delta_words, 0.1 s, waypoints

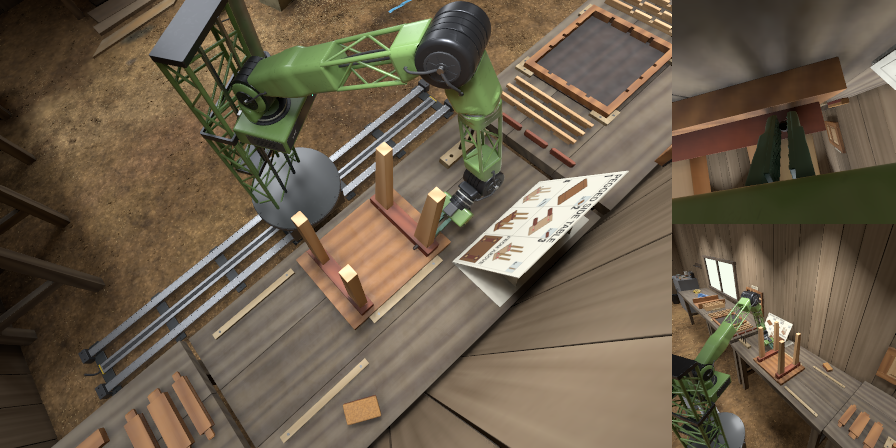R 164 1117 393, -66 50 -56, 65 0 -76, 10. Base. Camera 1157, -12 92 37, 99 13 0

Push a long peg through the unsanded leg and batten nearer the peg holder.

R left 2 near 1 tipright 1 close 10 B500500500
